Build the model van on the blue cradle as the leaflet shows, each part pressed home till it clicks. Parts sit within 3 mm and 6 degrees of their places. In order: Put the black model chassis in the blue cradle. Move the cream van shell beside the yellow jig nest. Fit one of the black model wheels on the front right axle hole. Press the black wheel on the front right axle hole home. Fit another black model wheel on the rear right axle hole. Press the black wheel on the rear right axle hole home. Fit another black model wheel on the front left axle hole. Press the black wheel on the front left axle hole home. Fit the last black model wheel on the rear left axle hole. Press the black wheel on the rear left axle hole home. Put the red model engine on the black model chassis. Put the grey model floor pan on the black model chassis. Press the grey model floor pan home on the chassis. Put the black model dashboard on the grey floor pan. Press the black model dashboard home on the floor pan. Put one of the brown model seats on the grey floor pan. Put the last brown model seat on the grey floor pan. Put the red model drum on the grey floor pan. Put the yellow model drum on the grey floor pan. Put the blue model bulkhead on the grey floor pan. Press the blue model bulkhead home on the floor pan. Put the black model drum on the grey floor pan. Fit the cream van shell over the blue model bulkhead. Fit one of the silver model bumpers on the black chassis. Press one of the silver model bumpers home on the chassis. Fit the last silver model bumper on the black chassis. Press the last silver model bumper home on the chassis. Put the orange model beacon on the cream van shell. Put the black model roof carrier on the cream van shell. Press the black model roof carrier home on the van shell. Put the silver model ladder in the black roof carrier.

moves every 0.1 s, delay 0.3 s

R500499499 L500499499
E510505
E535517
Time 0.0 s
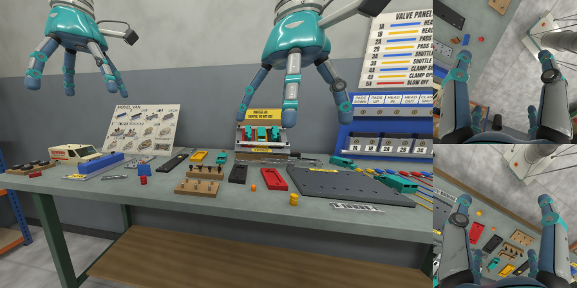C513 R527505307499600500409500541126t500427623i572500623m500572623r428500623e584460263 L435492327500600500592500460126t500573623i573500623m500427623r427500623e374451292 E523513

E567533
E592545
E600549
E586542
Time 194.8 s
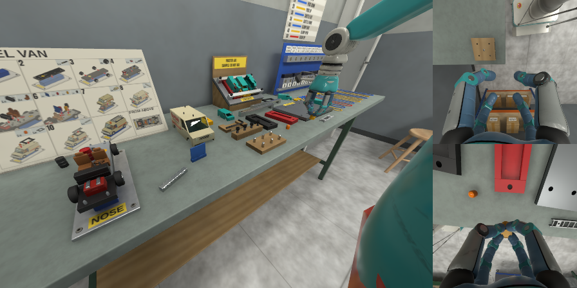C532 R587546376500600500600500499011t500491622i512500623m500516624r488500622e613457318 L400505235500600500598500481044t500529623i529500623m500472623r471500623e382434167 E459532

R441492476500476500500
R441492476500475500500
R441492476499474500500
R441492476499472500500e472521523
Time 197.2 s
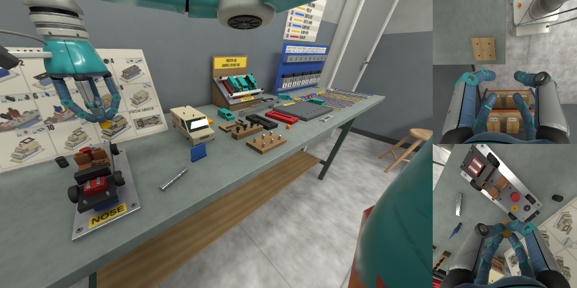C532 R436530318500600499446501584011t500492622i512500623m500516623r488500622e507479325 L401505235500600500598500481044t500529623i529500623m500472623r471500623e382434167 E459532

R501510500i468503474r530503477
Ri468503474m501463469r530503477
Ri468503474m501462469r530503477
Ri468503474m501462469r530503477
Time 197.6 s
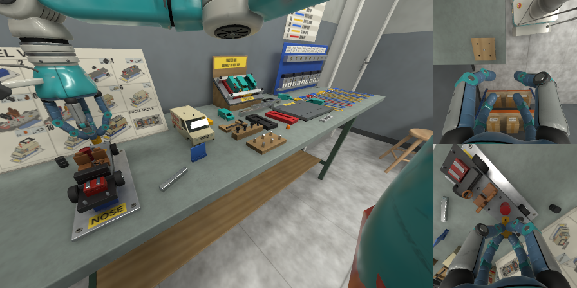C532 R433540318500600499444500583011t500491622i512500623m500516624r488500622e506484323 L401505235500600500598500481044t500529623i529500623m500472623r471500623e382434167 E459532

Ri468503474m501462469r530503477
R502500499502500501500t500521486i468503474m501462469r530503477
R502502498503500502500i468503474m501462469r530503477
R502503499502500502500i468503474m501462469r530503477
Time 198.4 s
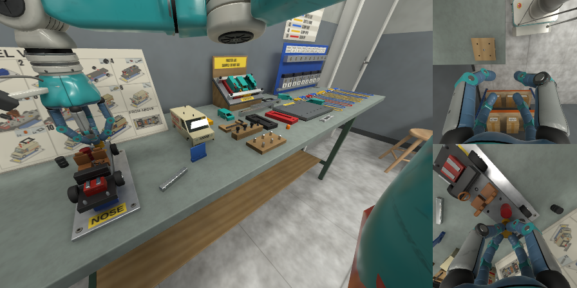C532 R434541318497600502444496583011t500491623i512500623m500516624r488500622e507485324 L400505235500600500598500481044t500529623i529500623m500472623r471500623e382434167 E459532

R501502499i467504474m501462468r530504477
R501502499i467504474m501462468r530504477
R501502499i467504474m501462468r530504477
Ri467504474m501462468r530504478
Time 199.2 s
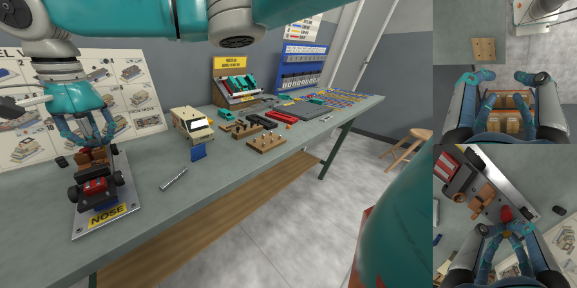C532 R434544317497600502444496583011t500491623i512500623m500516623r488500622e507486323 L400505235500600500598500481044t500529623i529500623m500472623r471500623e382434167 E459532

R501502500i467504474m501462467r530504477
R501504499i467504474m501462467r530504477
R501506499t500522485i466504472m501460465r532504475
R501509500t500525482i463503466m501458459r535504470
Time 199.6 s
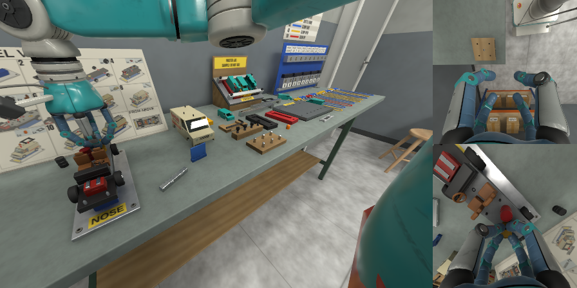C532 R434544318497600502444496583011t500491623i512500623m500516623r488500622e507486323 L400505235500600500598500481044t500529623i529500623m500472623r471500623e382434167 E459532

R501511500t500527479i460503461m501456454r537503465
R501512500t500528477i460503459m501456453r539503463
R501512500t500531473m500457459r539500461
hold
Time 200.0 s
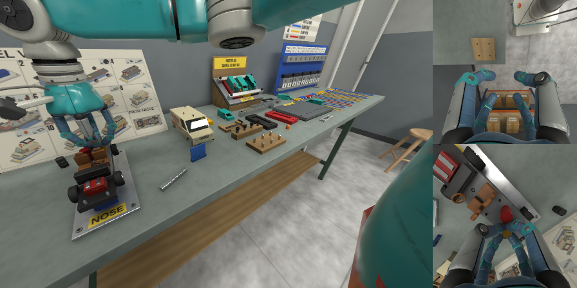C532 R433544318496600502444496583011t500491623i511500622m500516623r488500622e507486324 L400505235500600500598500481044t500529623i529500623m500472623r471500623e382434167 E459532

R501512500
hold
R501511500t500524482i466500473m500463472r532500474
R501505500t500509495i486500493m500485493r513500493
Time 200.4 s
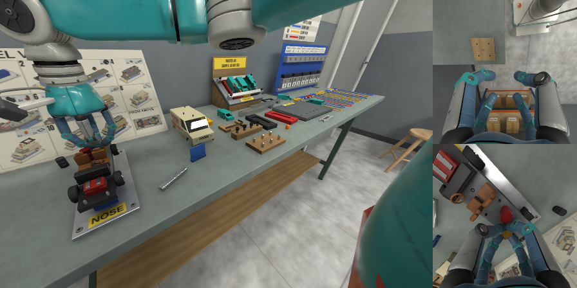C532 R433544318496600503444496583010t500492622i511500622m500516623r489500622e507487324 L400505235500600500598500481044t500529623i529500623m500472623r471500623e382434167 E459532

R501498500t500499500i501500500m500500501r499500500
R501498500t500498500i502500500m500501500r499500500
Rt500497499i502500499m500502499r498500499
R501498499t500497499i503500499m500503499r497500499
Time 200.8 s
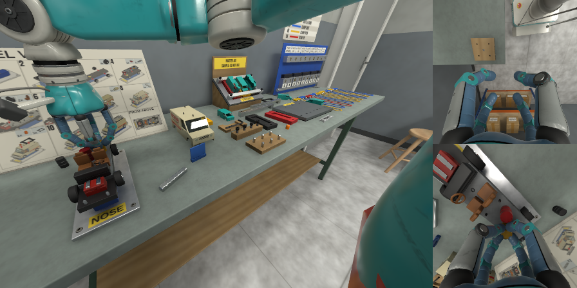C532 R434544318496600502444496583012t500491622i512500623m500517624r488500622e507486324 L401505235500600500598500481044t500529623i529500623m500472623r471500623e382434167 E459532

Rt500493500i504500500m500504499r494500500
Rt500494501i504500500r496500501
Ri502500501m500500499
R500496499t500495501i505500501m500501500r496500501
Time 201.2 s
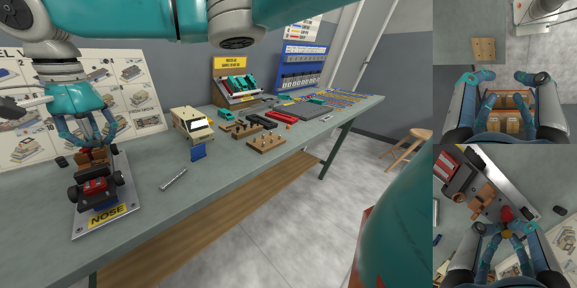C532 R434544317497600502444497583020t500487622i516500622m500520623r485500622e507486323 L400504235500600500598500481044t500529623i529500623m500472623r471500623e382434167 E459532

R500485499
R504475500500501500500i503500500
R519475504500505500500e517487516
R537482508499510500500t500499500
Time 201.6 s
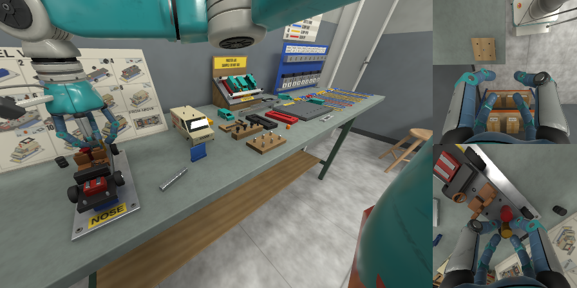C532 R434543317497600502444497583028t500480623i520500623m500522623r480500623e507485324 L400504235500600500598500481044t500529623i529500623m500472623r471500623e382434167 E459532

R551492512499516500500
R559500513499522499500
R561504513498525499500
R559506513498525499500
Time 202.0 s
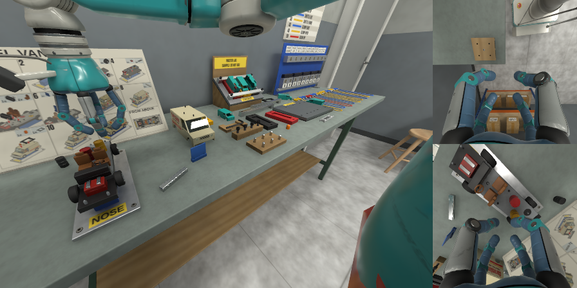C532 R444534320497600502453497588031t500478623i522500623m500522623r478500623e520482333 L400505235500600500598500481044t500529623i529500623m500472623r471500623e382434167 E459532

R553507512499522499500
R547508510499518499500
R539510508499514499500e537502504
R531512507499510499500e530500502
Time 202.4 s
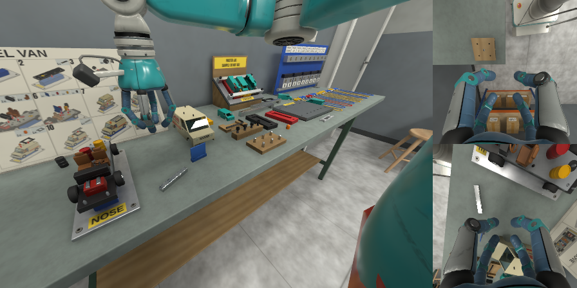C532 R470536326498600501488499599031t500478623i522500623m500522623r478500623e544485341 L400504235500600500598500481044t500529623i529500623m500472623r471500623e382434167 E459532

R520514505500506499500
R510515502
R504510500
R501502500500500500500
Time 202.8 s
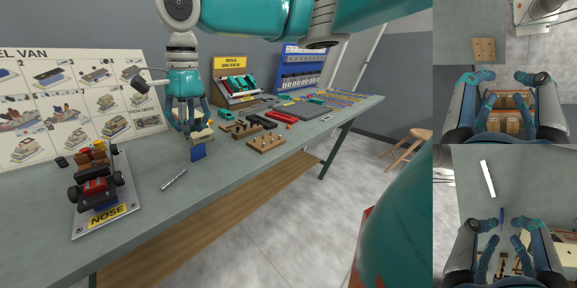C532 R486541329499600500507500600031t500478623i522500623m500522623r478500623e558486342 L400505235500600500598500481044t500529623i529500623m500472623r471500623e382434167 E459532

hold
hold
R500503499t500506500i495500500m500496500r505500500
R501508499500501500500
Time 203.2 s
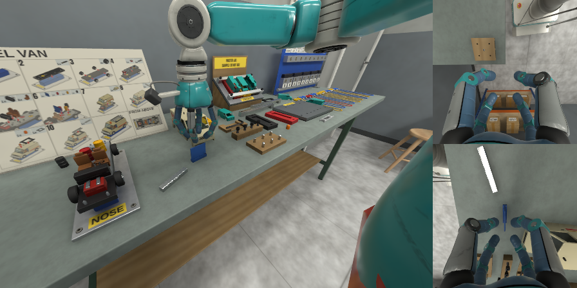C532 R487545329500600500508500600031t500478623i522500623m500522623r478500623e559488342 L401505235500600500598500481044t500529623i529500623m500472623r471500623e382434167 E459532

R501512499t500506500i495500500m500496500r505500500
R501512499t500506500i495500500m500495500r505500500
R500510500t500506500i495500500r505500500
R500508500t500506500i495500500m500495500r505500500
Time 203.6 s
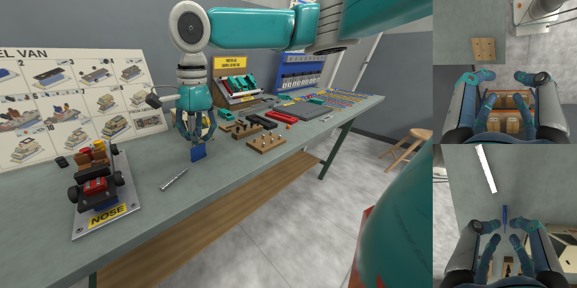C532 R487548329500600500509500600022t500484623i518500623m500519623r482500623e559490341 L401505235500600500598500481044t500529623i529500623m500472623r471500623e382434167 E459532

R501506499t500506500i494500500m500495500r505500500
R501503499t500506500i494500500m500495500r505500500
Ri494500500m500495500r506500500
R500500500t500500499i500500499r506500500
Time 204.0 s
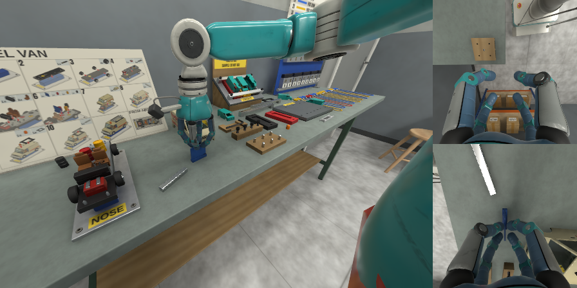C532 R488553329500600500509500600010t500491624i512500624m500514623r487500623e559492341 L400505235500600500598500481044t500529623i529500623m500472623r471500623e382434167 E459532

Rm500500499r506500500
Rt500509495i488500494m500490495r510500494
Rt500522486i470500480m500473481r526500479
Rt500531475i459500462m500461464r537500460
